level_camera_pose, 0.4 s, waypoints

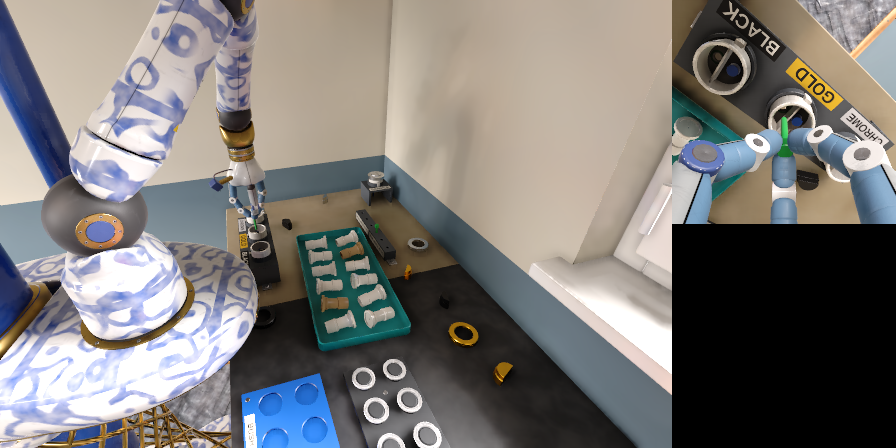R -226 427 754, 1 100 0, -45 0 89, 6, tips 0 -10 146, 10 6 146, -10 6 146. Base. Camera 1354, -1 53 85, 100 3 0
R444607439501600500455500589006t500500500i500500500m500500500 B500500500

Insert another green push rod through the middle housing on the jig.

R444614438499600502455498589000t500512494i484491490m516492490
